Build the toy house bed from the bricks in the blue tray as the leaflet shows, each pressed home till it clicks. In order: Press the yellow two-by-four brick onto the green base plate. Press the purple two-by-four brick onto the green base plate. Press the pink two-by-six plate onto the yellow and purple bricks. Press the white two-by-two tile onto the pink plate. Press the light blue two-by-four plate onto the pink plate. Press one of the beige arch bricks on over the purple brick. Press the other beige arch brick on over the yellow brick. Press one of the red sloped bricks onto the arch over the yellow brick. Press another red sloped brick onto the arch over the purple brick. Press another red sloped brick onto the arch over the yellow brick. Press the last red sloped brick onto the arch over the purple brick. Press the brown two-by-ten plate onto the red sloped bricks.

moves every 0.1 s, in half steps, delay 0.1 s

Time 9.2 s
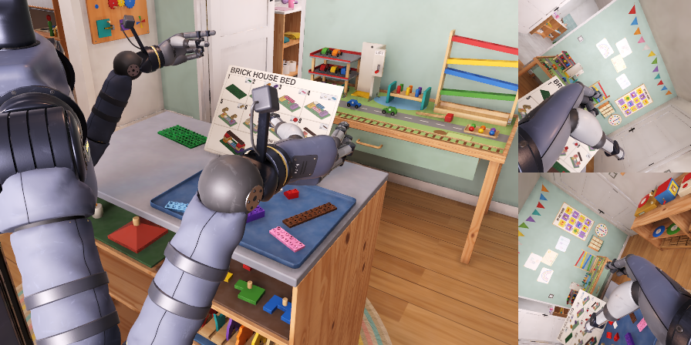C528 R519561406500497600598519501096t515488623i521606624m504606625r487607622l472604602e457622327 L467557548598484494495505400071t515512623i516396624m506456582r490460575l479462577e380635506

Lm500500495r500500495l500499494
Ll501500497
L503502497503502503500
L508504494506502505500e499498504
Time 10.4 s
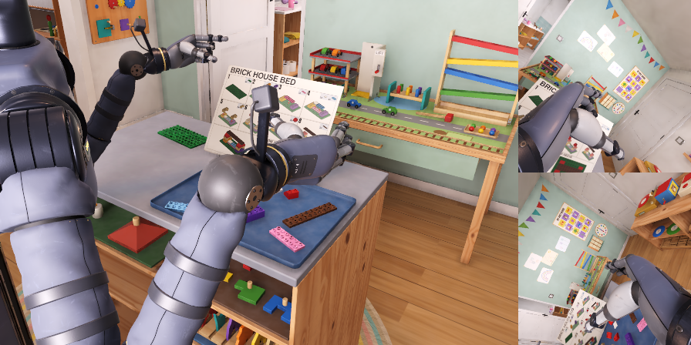C528 R519561406500497600598519501096t515488623i521606624m504606625r487607622l472604602e457622327 L475563539598507481480527406072t515512623i516394624m506456574r490460566l479461560e379633510

L528530461539520525500e494488523
L528532458542522525500e495486525
L526536457546524526500e494484526
L524542455550526524500e492482525
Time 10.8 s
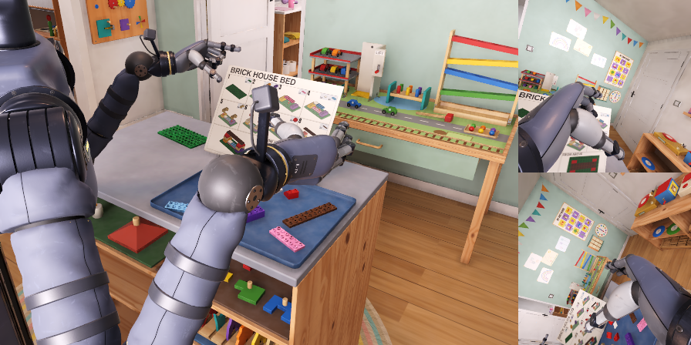C528 R519561406500497600598519501096t515488623i521606624m504606625r487607622l472604602e458622327 L481571530591531473460547421072t515512623i515394624m506456574r490460566l479461560e378631515

L520544454552528522500e491482526
L516546456553530521500e491482529
L512548458556532518500e494480529
L509548458555534515500e493480528
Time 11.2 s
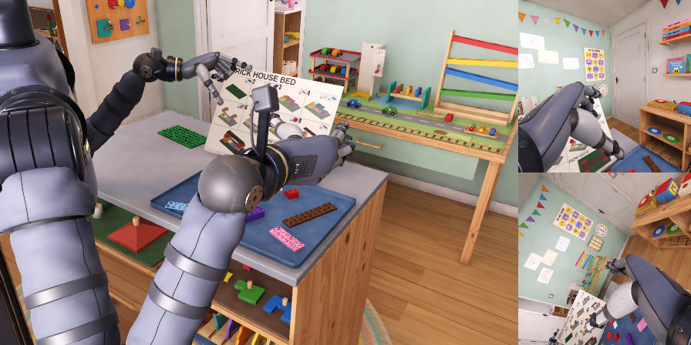C528 R519561406500497600598519501096t515488623i521606624m504606625r487607622l472604602e457622327 L485581520577557473437563454072t515512623i515394624m506456574r490460566l479461560e376627521

L505550460557538513500e493478528
L500550463556540511500e491476529
L497550466555540509500e491476529
L494550469553540505500e493476528
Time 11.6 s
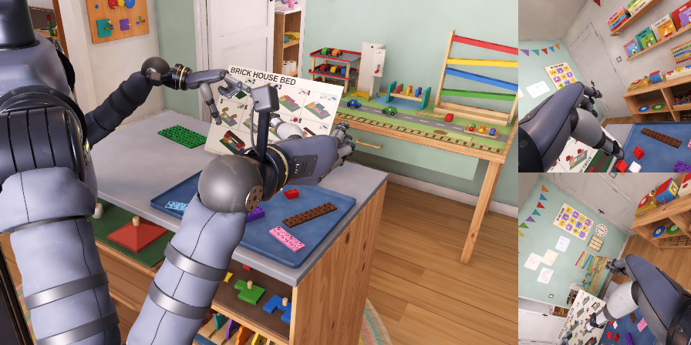C528 R519561406500497600598519501096t515488623i521606624m504606625r487607622l472604602e457622327 L486593512564575482424565503072t515512623i515394624m506456574r490460566l479461560e375622527

L492548472551542501500e491474526
L491548474550544500500e492474525
L488544477545544499500e494474523
L485542480542542496500
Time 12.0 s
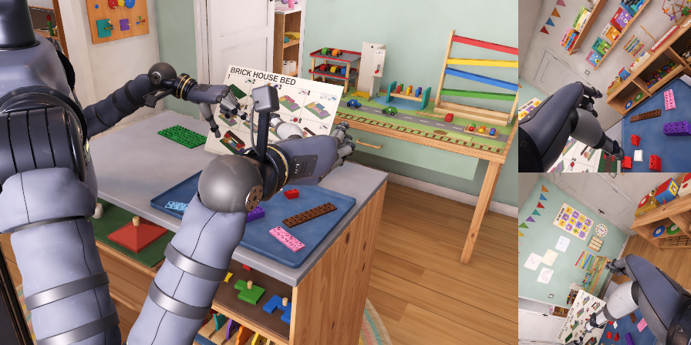C528 R519561406500497600598519501096t515488623i521606624m504606625r487607622l472604602e457622327 L484604506558581494431553550072t515512623i515394624m506456574r490460566l479461560e373617533

L484540484541542495500
L484538484538542492500
L485534487533540491500e493474520
L483532489529538490500e492472522
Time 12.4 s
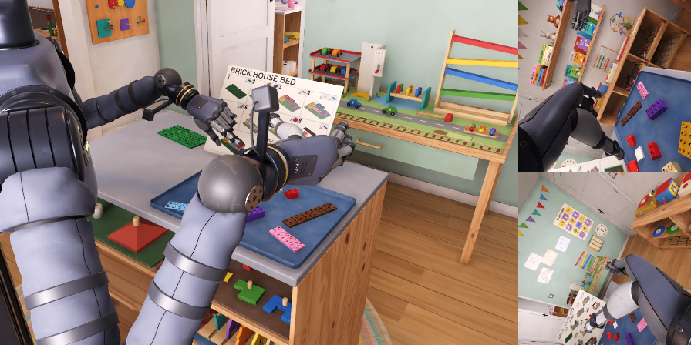C528 R519561406500497600598519501096t515488623i521606624m504606625r487607622l472604602e457622327 L481613502561579500455535582072t515512623i515394624m506456574r490460566l479461560e371612537

L484528492526538488500e493476518
L485526493523536488500e496478515
L485522493520532488500e496478515
L487520494517528489500e495480512
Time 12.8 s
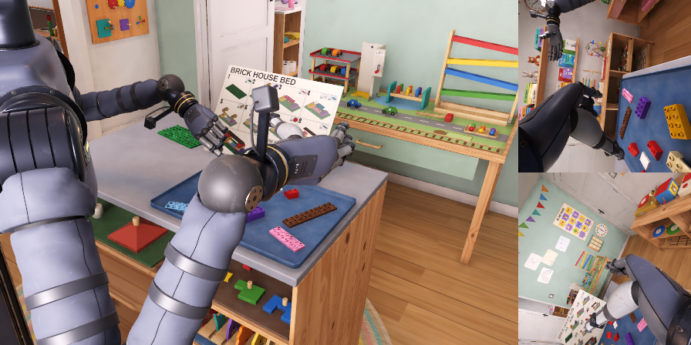C528 R519561406500497600598519501096t515488623i521606624m504606625r487607622l472604602e457622327 L478619500567574498483519597072t515512623i515394624m506456574r490460566l479461560e370606541

L488518495515526489500e497482510
L488516495513524490500e497484510
L490514497511520491500e496486507
L490510497509518492500e496488507
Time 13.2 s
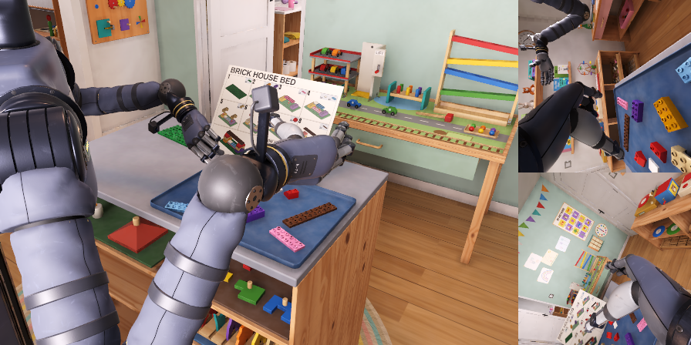C528 R519561406500497600598519501096t515488623i521606624m504606625r487607622l472604602e457622327 L475623498572569492504507600072t515512623i515394624m506456574r490460566l479461560e369602544

L491508498507514495500e498490506
L493506499504512495500e499492504
L496504499504508495500
L497504500503504497500
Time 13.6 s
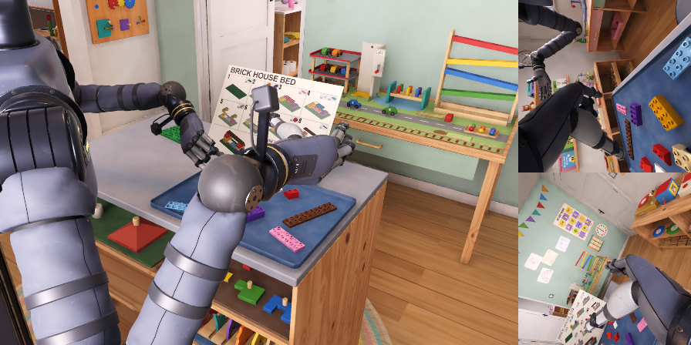C528 R519561406500497600598519501096t515488623i521606624m504606625r487607622l472604602e457622327 L473625498575565487516501599072t515512623i515394624m506456574r490460566l479461560e368600545

L497502500501502498500
L500500500
hold
hold
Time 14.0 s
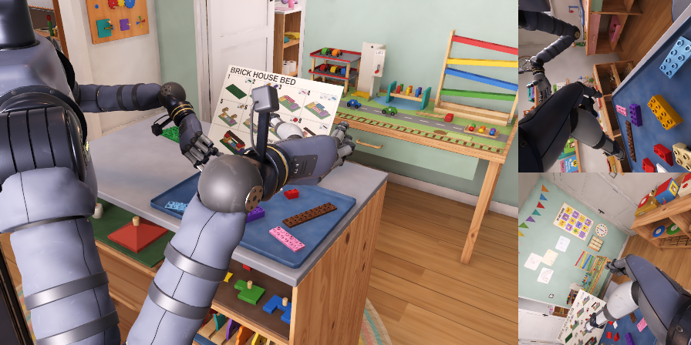C528 R519561406500497600598519501096t515488623i521606624m504606625r487607622l472604602e457622327 L473625498575564487517500598072t515512623i515394624m506456574r490460566l479461560e368600545

hold
L499516504t500495501i500504501
L499536507
L499558510t500495501i500504501
L500570513500502500500t500495501i500506501
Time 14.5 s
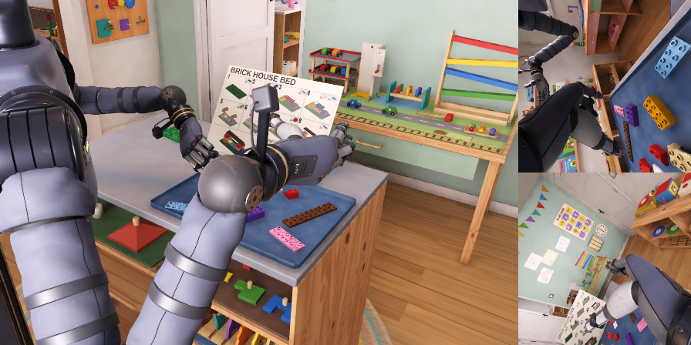C528 R519561406500497600598519501096t515488623i521606624m504606625r487607622l472604602e457622327 L473629498575564487517500598066t515508624i516398625m506456574r490460566l479461560e367601544

L499562510t500486503i500516503m500500498r500499498l500500498
L499542507t500495501i500505501m501500500r500499499l500500499
L499522504t500487501i500512501m500500498r500499498l500500498
Lt500481500i500518500m500500497r500500497l500500497
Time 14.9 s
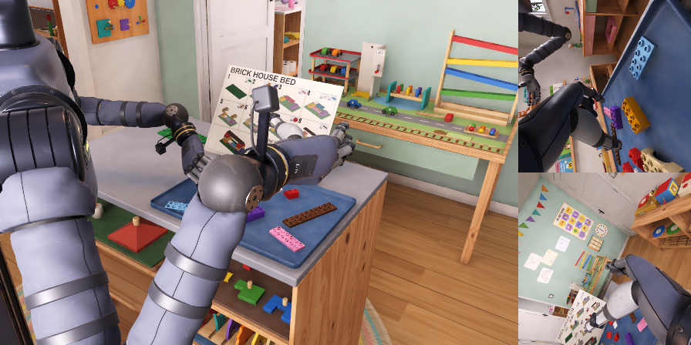C528 R519561406500497600598519501096t515488623i521606624m504606625r487607622l472604602e457622327 L473642501575564486518500598050t515498626i516410627m506456573r490460565l479461559e366606540

Lt500505498i500494498m500500501r500500501l500500501
hold
L500500500t500512498i500489498m500500503
L500516500t500495499i500508499
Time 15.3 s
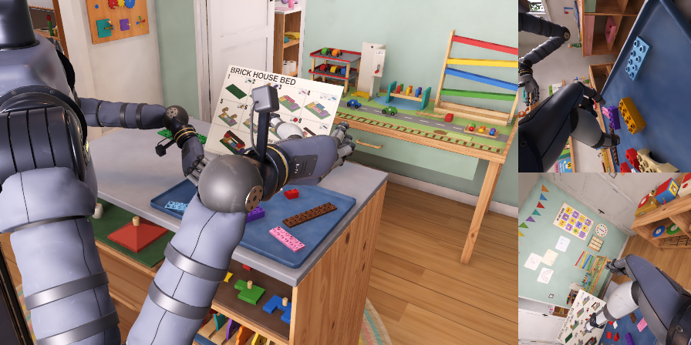C528 R519561406500497600598519501096t515488623i521606624m504606625r487607622l472604602e457622327 L473643501575564486518500598048t515496625i515409626m506456573r490460565l479461559e366606540

L500536500t500488500i500513500e501510493
L500546500t500487500i500513500
L500544500t500488500i500512500
L498532499t500489500i500511500
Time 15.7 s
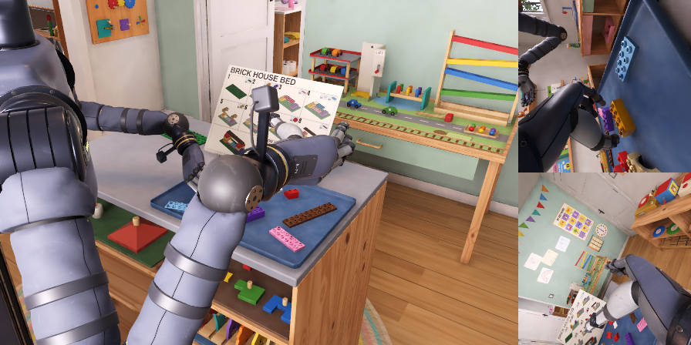C528 R519561406500497600598519501096t515488623i521606624m504606625r487607622l472604602e457622327 L473650501575564486518500598035t514488624i515420625m506456574r490460566l479461560e367609538

Lt504501500i500501500
Lt508494500i502507499m500500499r500500499l500500499
Lm500500497r500500498l500500498
Li501507499r500500497
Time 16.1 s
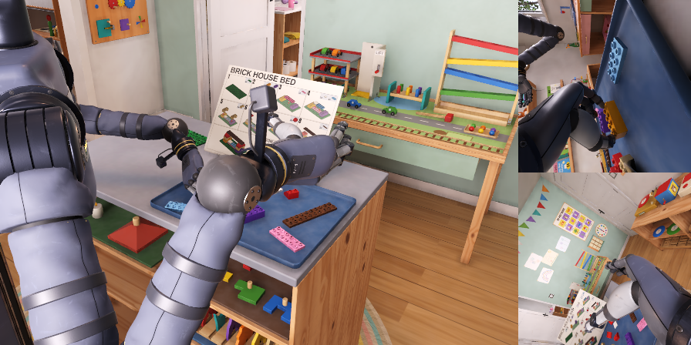C528 R519560406500497600598519501096t515488623i521606624m504606625r487607622l472604602e457622327 L473652501576563487518499598035t508489624i514422625m506456574r490460566l479461559e366609538

Lt509492501m500500497l500499498
L502502501
L502488501
L502476501
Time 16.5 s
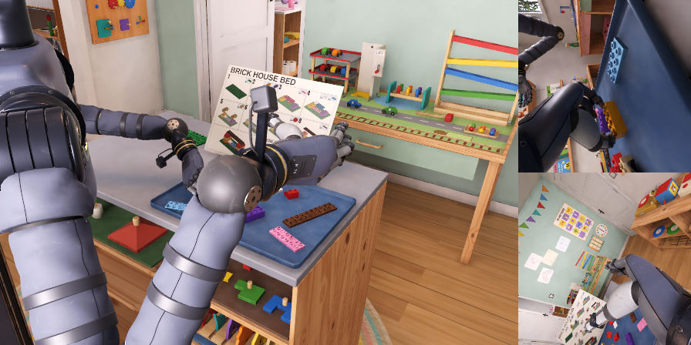C528 R519561406500497600598519501096t515488623i521606624m504606625r487607622l472604602e457622327 L473651501576564487518499598034t509489624i514423625m506456571r490460563l478460557e366609538

L501468498t503493500i501506500r500500499
L498474499t500493499i501507500l501500499
L498488499t499493499i501508499m500500499
Lt499497500i499499501m500500504r500500504l500501503
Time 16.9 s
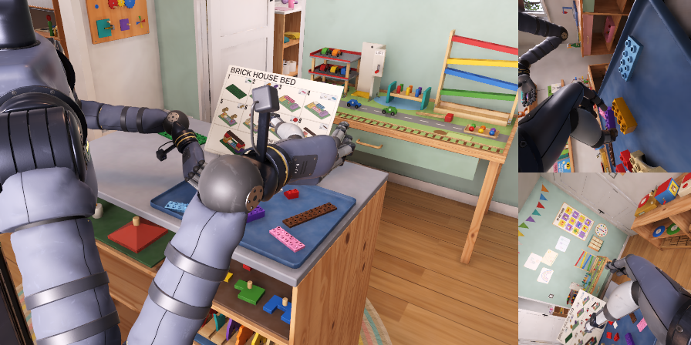C528 R519561406500497600598519501096t515488623i521606624m504606625r487607622l472604602e457622327 L473646501575564486518500598021t516480624i516431625m506456570r490460562l479460557e366607540

Lt500495500i500503500m500500504r500500503l500501503
Lt499501501i499495501r500500503
L500498500t500504500i500494500l500500501
L501490496t499514500i499484500
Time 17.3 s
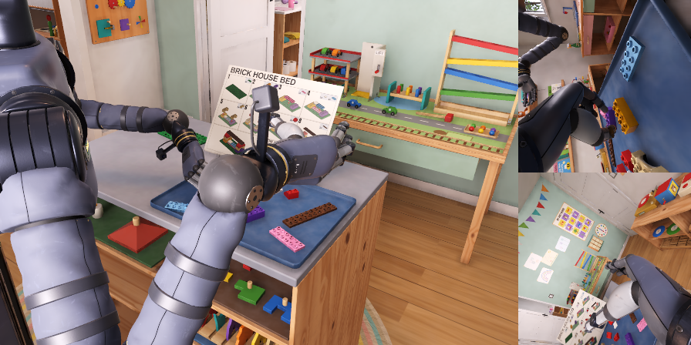C528 R519561406500497600598519501096t515488623i521606624m504606625r487607622l472604602e457622327 L473646501575564486518500598014t516475624i516434625m506457574r490460565l479461559e366607540

L502480491500498500500t500521500i500479500
L504484493t500523500i500478500
hold
hold
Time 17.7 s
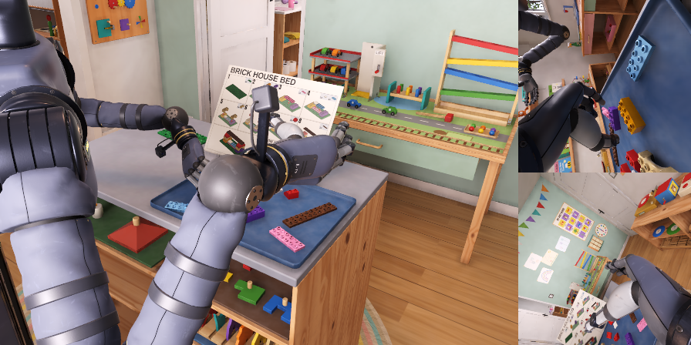C528 R519561406500497600598519501096t515488623i521606624m504606625r487607622l472604602e457622327 L474643500575564487517500598046t515495625i515411625m506456574r491460566l478461559e367606540

L498500499t500502500
L498502499t500496500i500504500
L500518500t500488500i500513500
L500538500t500488500i500513500
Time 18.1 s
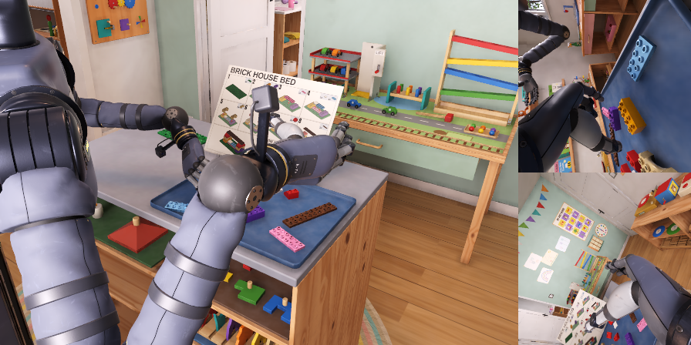C528 R519561406500497600598519501096t515488623i521606624m504606625r487607622l472604602e457622327 L474643500575564487517500598054t515500624i515407625m506456574r491460566l478461560e367606540

L499548502t500489500i500512500
L498544499t500489500i500512500
L498528499t500495500i500512500
Lt503495500i501506500
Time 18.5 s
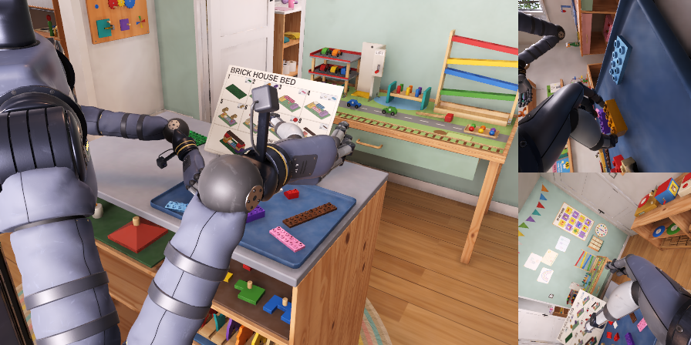C528 R519560406500497600598519501096t515488623i521606624m504606625r487607622l472604602e457622327 L473652499576564487517500598036t512489624i514420625m506456574r491460566l478461560e367610537

Lt505493500m500500498r500500498l501500498
L502512501m500500497
Lt506491500i502507499r500500497l500500498
L500510500499500502500t506491500i502509499m500500497l500499498
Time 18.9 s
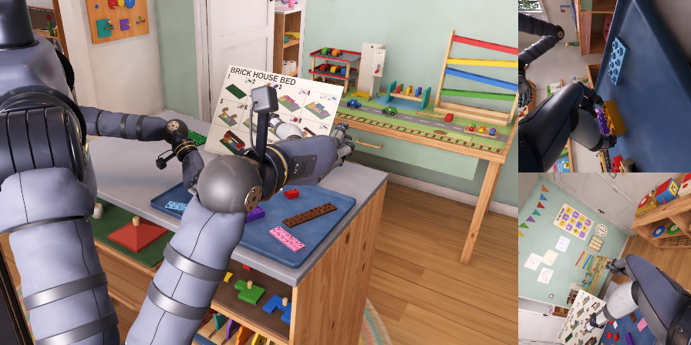C528 R519561406500497600598519501096t515488623i521606624m504606625r487607622l472604602e457622327 L473652499576564487517500599036t510489624i514420625m506456571r491460564l479461558e366610537

L502498501t506490500i502511499r499499498
L502482501t506488500i502512499m500500498r499499498l500499498
L502472501t505487499i502513498m500500498r500499498
L500468500t501493499i501506499m500500499
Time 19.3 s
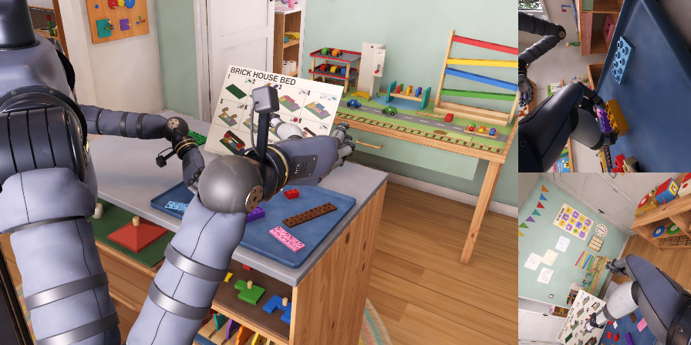C528 R519561406500497600598519501096t515488623i521606624m504606625r487607622l472604602e457622327 L473649500576564487517500599022t515480624i516430624m506456569r490459561l478460555e366609538

L498476499t500494499i500505500
Lt500495500i500505500
Lt499502501i499496501m500500506r500501505l500501505
Lt500493499i500505499m500500505r500501504l501501503
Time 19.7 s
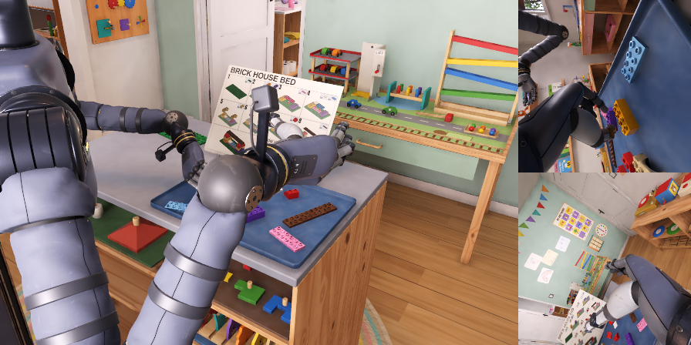C528 R519561406500497600598519501096t515488623i521606624m504606625r487607622l472604602e457622327 L473646499576564487517500599014t516474623i516435624m506456568r490459561l478460555e366608539

Lt499502501i499495501m500500505r500501504l501501503
L500496500t500507501i500492501l500500501
L501488498t500518501i500481501l500500501
L503480500t500523500i500477500
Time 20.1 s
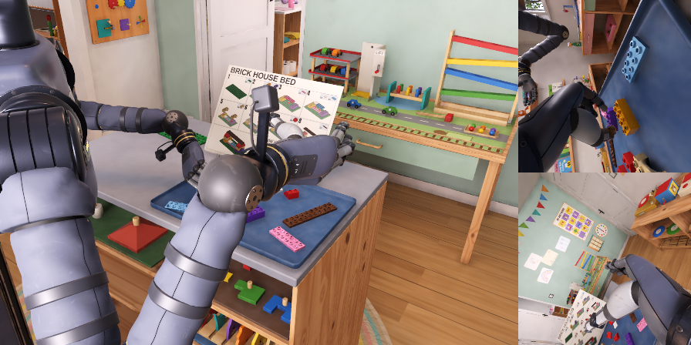C528 R519561406500497600598519501096t515488623i521606624m504606625r487607622l472604602e457622327 L473645499576564486517500598021t515479625i515428625m506457574r491460565l479461559e366608539

L502486501t500521500i500479500
hold
Li500495500
hold
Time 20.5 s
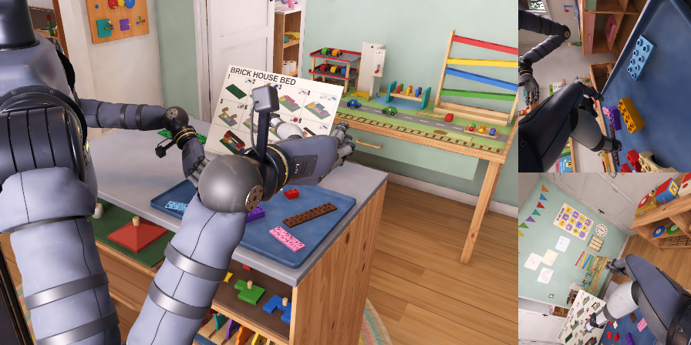C528 R519561406500497600598519501096t515488623i521606624m504606625r487607622l472604602e457622327 L474643500576564487517500598057t515502625i515404625m506457574r491460566l479461559e367607540

L500504500t500496500i500505500
L501524498t500489500i500512500
L501542498502500501500i500512500
L500548500t500490500i500511500
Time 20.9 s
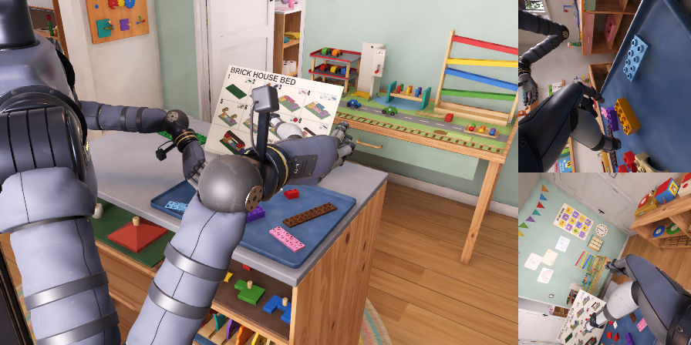C528 R519561406500497600598519501096t515488623i521606624m504606625r487607622l472604602e457622327 L474646499575564487517500598046t515496625i515412626m506457574r491460566l479461559e367608539

L500542500t500490500i500511500
L498524499t500490500i500512500
Lt504497500i500504500
Lt506494500i501507499m500500498r500500499l500500499
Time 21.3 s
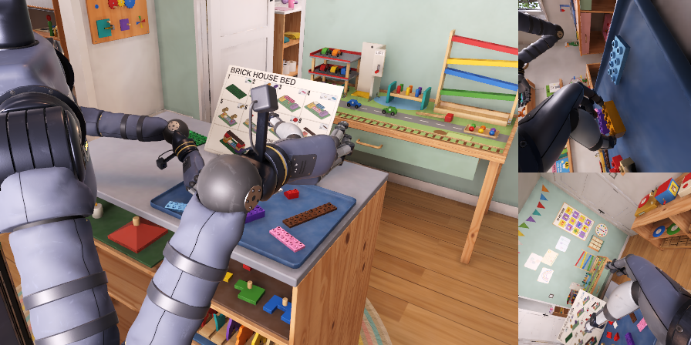C528 R519560406500497600598519501096t515488623i521606624m504606625r487607622l472604602e457622327 L474652499576564487517499599037t509491624i514420626m506457574r491460566l479461559e367611537

Lt506491500i502509499m500500497r500500498l500500498
Lt506490500i501510499m500500497r500500497l500500497
L500504500t506489500i501511499m500500497
L502492501t506487500i501512499m500500497r499499498l501499498
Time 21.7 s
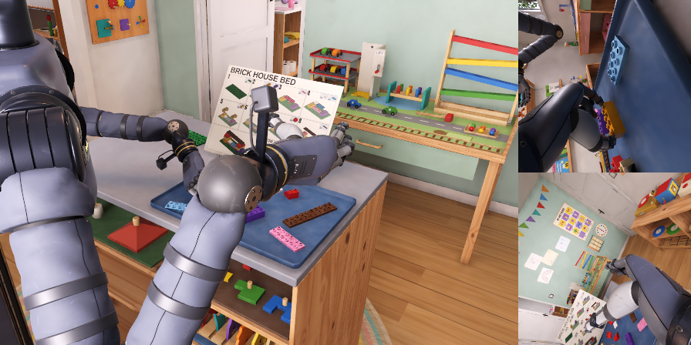C528 R519561406500497600598519501096t515488623i521606624m504606625r487607622l472604602e457622327 L474652499576564488517499599037t509491624i514421625m506457571r491460563l479461557e367611537

L502478501t506486499i502513498r499499498
L502468501t504485499i502515498m500500498l500499498
L500468500t504485498i502515497r500499498
L500480500t502488498i501511498m500499498r500499498
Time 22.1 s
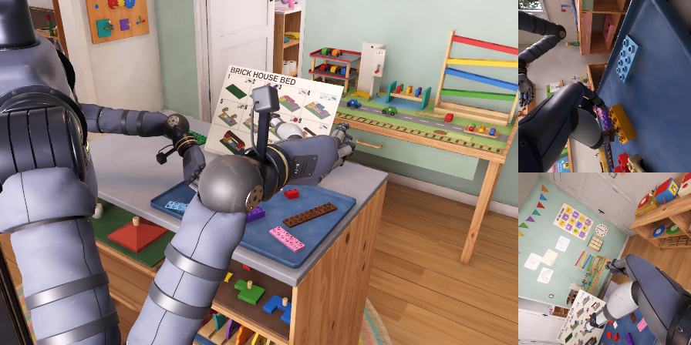C528 R519561406500497600598519501096t515488623i521606624m504606625r487607622l472604602e457622327 L474648499575565487517500599017t514477623i516434624m507457568r490459561l479460555e367609538

Lt502489498i501510498l500500499
Lt500504501i499494502m500500507r500501506l501501505
Lt499508503i498487504m500500504r500501503l500501503
Li498487503l500500502
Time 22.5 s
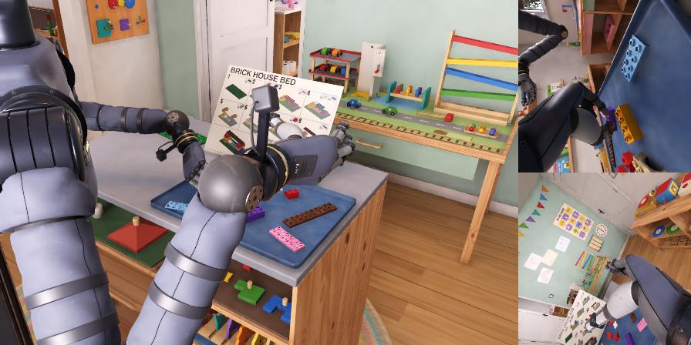C528 R519561406500497600598519501096t515488623i521606624m504606625r487607622l472604602e457622327 L474646499575565487517500598012t515473623i516436624m507456572r490459564l479461558e367608539

L500498503500502500500t500509501i499489501m500500502r500500502l500500502
L504492508500508500500t500515500i500485500m500500502r500500502
L507488514500512500500t500522500i500479500r500500502
L507488516500512500500t500521500i500479500m500500501r500500501
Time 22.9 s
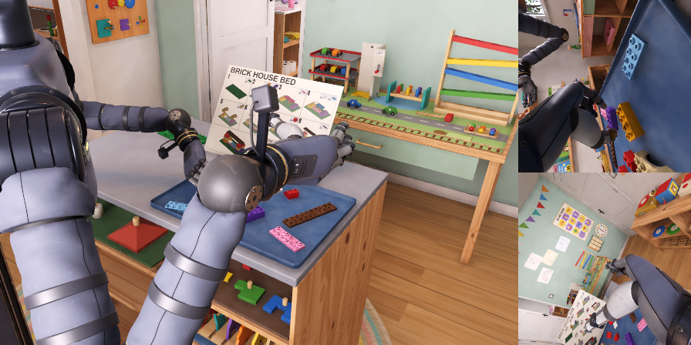C528 R519561406500497600598519501096t515488623i521606624m504606625r487607622l472604602e457622327 L474645501575565484521500598031t515485624i515421626m507456573r490459565l478461559e368608539

L504488514498510499500
L502492507
L500498500500502500500
hold
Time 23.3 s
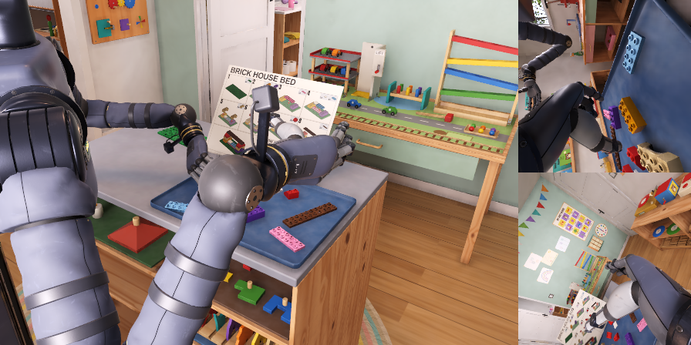C528 R519561406500497600598519501096t515488623i521606624m504606625r487607622l472604602e457622327 L475643503574564479527500596057t515502624i515404626m507456574r490460566l478461560e371608540

hold
L500522503t500493500i500506500
L499542504t500488500i500511500
L499548502t500488500i500510500
L499544502t500488500i500510500
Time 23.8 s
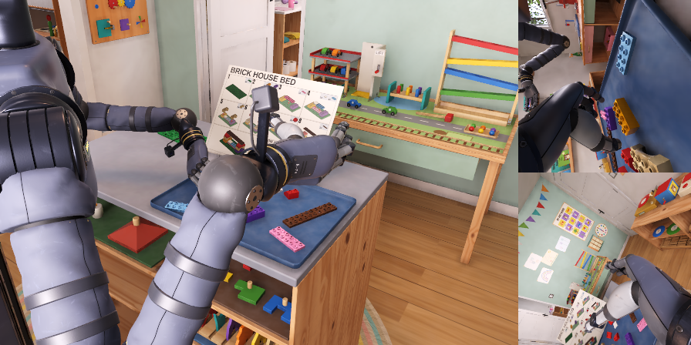C528 R519561406500497600598519501096t515488623i521606624m504606625r487607622l472604602e457622327 L475647503574564479527500596049t515497624i515410626m507456574r490460566l478461560e371610539

L500526500t500489500i500510500
L498510499502500501500t501501500i500499500
Lt502491500i501508500m500500499r500500499l501500499
Lt503481498i502518498m500500497r500500497l501500497
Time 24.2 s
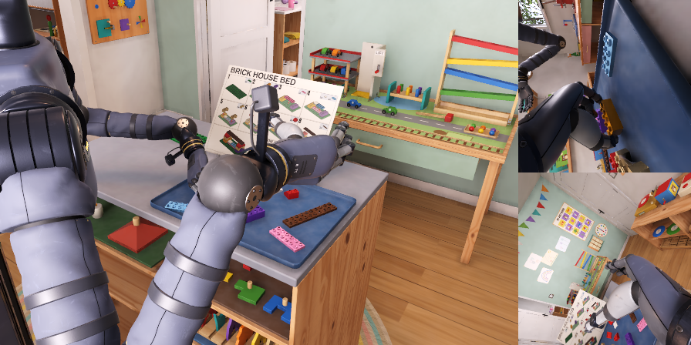C528 R519561406500497600598519501096t515488623i521606624m504606625r487607622l472604602e457622327 L475653503574564480527500596039t513490624i514415626m507456574r490460566l478461560e371612537

Lt503473496i502526496
L500498500m500500497r500500497
L500486500t503472495i503526495m500500497r500500497l501500498
L502472501m500500497l501500498
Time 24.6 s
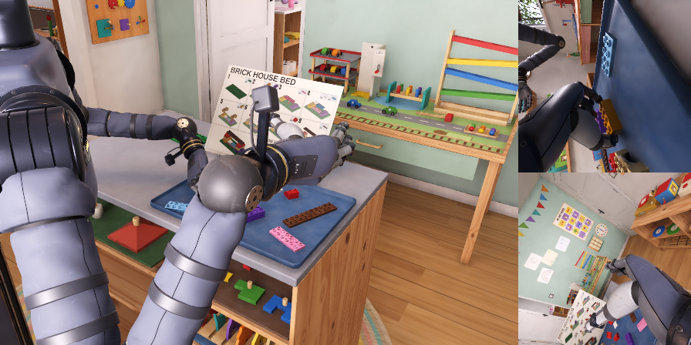C528 R519561406500497600598519501096t515488623i521606624m504606625r487607622l472604602e457622327 L475653503574565480527500596038t514489624i514417625m507456571r490460563l479461557e371612537

L502466501m500500497r500500497l500500498
L500468500i502527496m500500497l500500498
L500478500m500500497r500499497l500500498
L500492500
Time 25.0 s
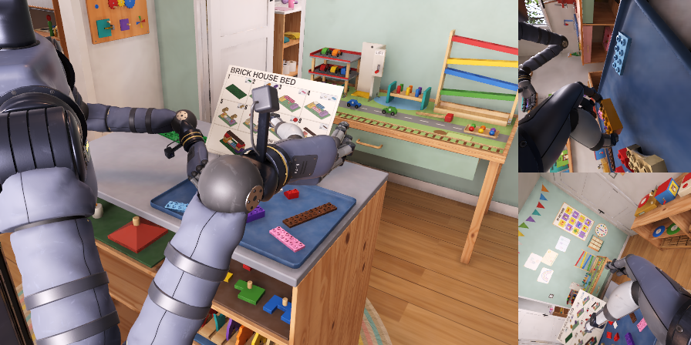C528 R519561406500497600598519501096t515488623i521606624m504606625r487607622l472604602e457622327 L475647503574565480527499596037t514488624i516416625m507456567r490460560l479461554e371609539

Lm500500497r500499498l500499498
hold
L499500502500498500500
L493498512500492500500m500499499r499499499l500499499
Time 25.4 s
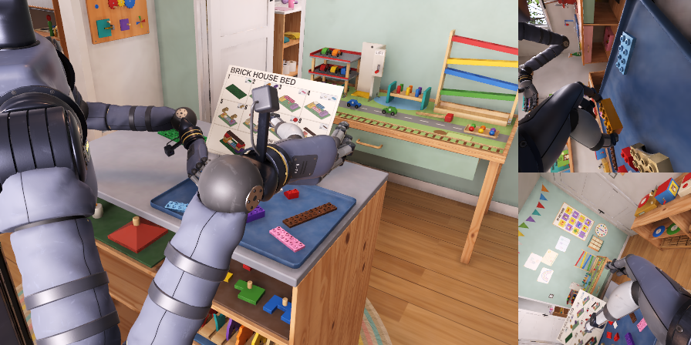C528 R519561406500497600598519501096t515488623i521606624m504606625r487607622l472604602e457622327 L475646503574565480527499596037t515488624i515416625m507456563r490459557l479460552e371609539

L487496528500482500500
L475492549500466500500
L465490570498450499500e419442510
L458488587501440498500
